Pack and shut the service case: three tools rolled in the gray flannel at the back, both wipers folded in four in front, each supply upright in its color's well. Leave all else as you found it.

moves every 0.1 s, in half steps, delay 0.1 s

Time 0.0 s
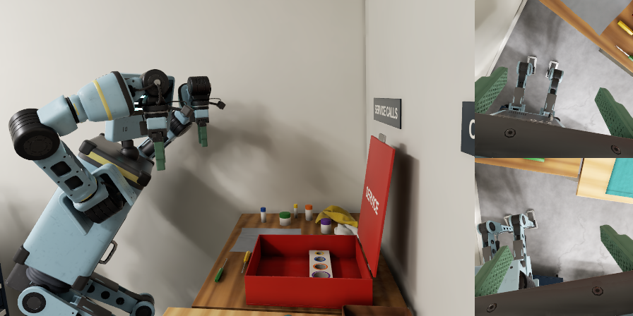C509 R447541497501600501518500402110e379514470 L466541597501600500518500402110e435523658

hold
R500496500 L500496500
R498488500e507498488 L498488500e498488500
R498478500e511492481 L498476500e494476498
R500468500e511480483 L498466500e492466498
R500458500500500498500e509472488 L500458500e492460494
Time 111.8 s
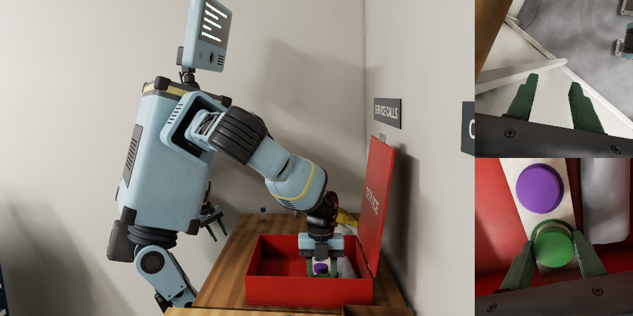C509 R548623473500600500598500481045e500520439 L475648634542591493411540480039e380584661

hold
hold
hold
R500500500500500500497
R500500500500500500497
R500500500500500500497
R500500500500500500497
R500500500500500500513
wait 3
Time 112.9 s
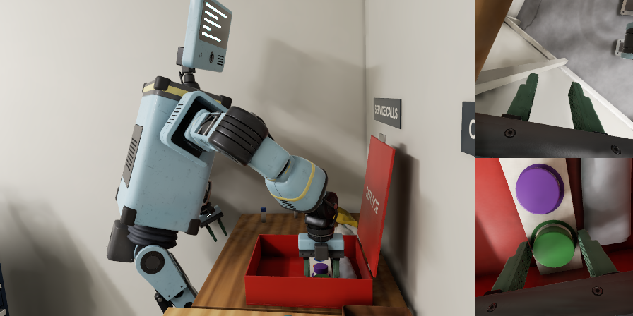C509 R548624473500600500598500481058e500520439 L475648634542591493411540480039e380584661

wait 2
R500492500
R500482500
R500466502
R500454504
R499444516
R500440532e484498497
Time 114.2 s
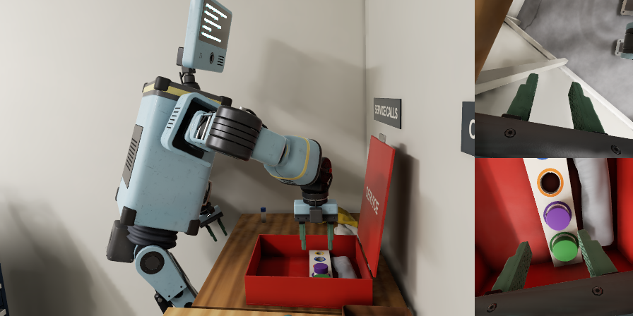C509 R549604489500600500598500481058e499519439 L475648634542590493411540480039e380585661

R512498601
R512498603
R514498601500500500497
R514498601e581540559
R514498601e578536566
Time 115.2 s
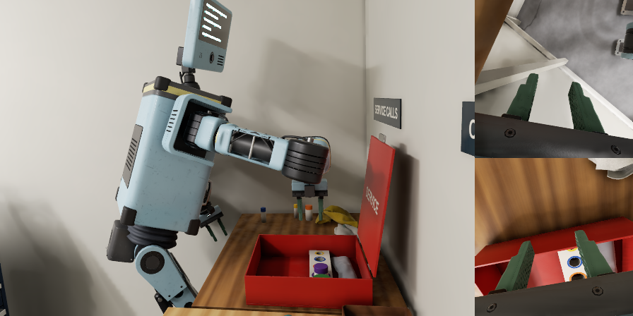C509 R556603544500600500598500481052e540540470 L475648634542590493411540480039e380584661

R518502601
R519502599
R518504601
R518504601
R518504601
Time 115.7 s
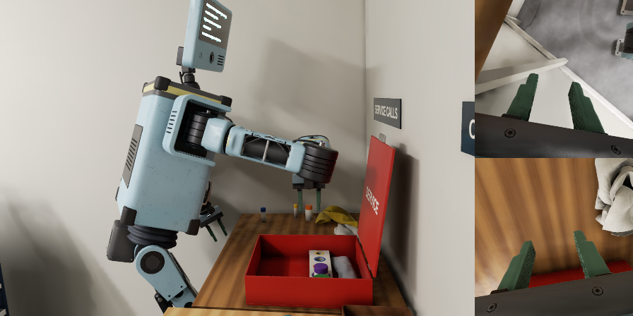C509 R561604572500600500598500481049e551547496 L475648634542591493411540480039e380584661

R518504601e515500599
R518504601
R520502601
R520502601
R519504599
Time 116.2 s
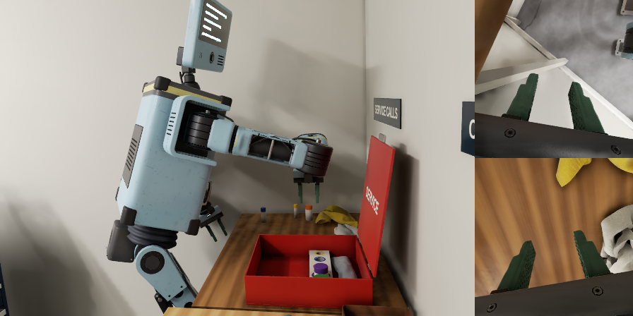C509 R566605599499600500598500481049e554547523 L475648634542591493411540480039e380584661

R517506595
R516514579
R515522563
R512530545
R508530535
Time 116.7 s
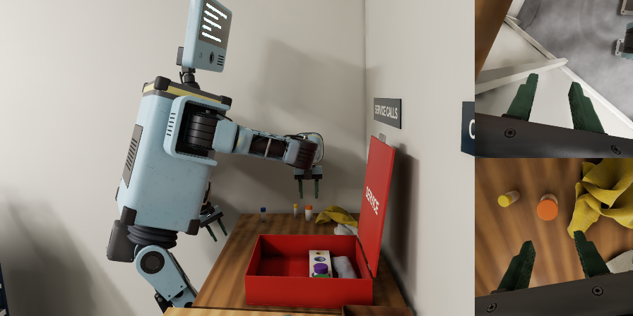C509 R570608622499600500598501481049e548547549 L475648634542591493411540480039e380584661

R505524522
R503516514500500498500
R502508506
hold
hold
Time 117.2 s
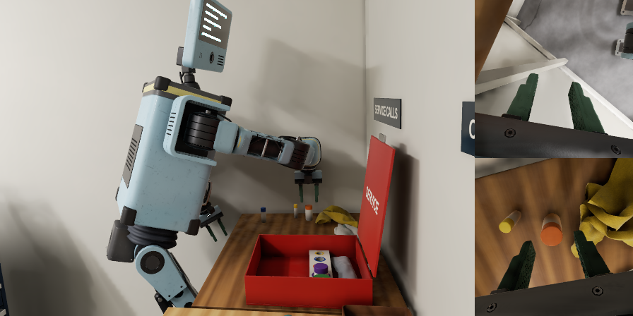C509 R571614628500600500598500481049e544549556 L475648634542591493411540480039e380584661

hold
hold
R500508500500500500497
R500516502500500500497
R498526502
R498530502
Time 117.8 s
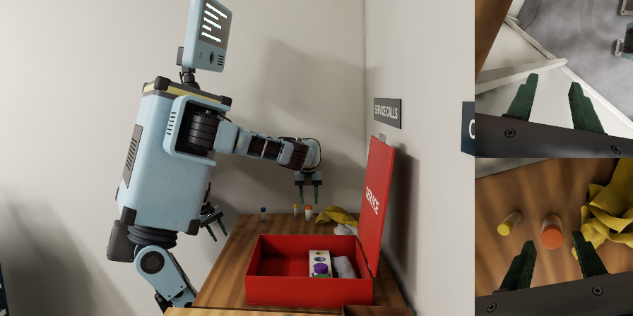C509 R571616628500600500598500481046e544549557 L475648634542591493411540480039e380584661

R498532502
R498528502502500500500
R498522500502500500497
R502514500
R502506500
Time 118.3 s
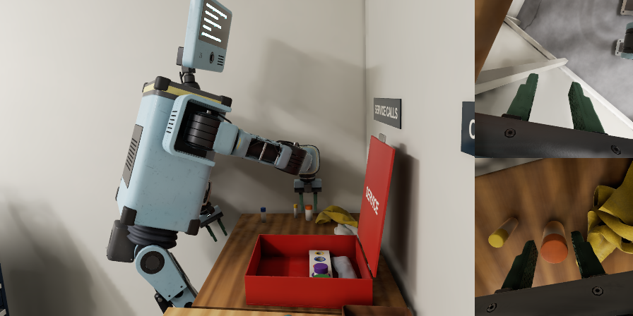C509 R570623628500600501598500480043e542553558 L475648634542591493411540480039e380584661

hold
hold
R500500500500500500497
R500500500500500500497
R500500500500500500497
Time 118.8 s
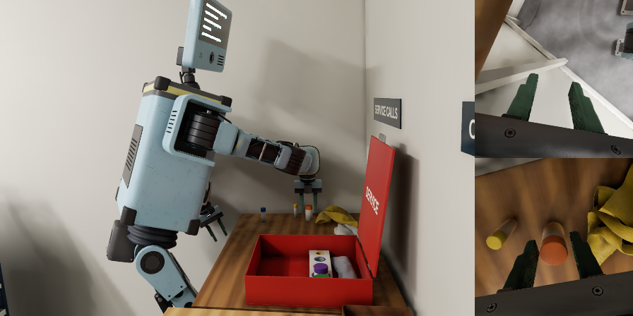C509 R570624628500600501598500481040e541553558 L475648634542591493411540480039e380584661

hold
R500500500500500500497
hold
R500500500500500500497
hold
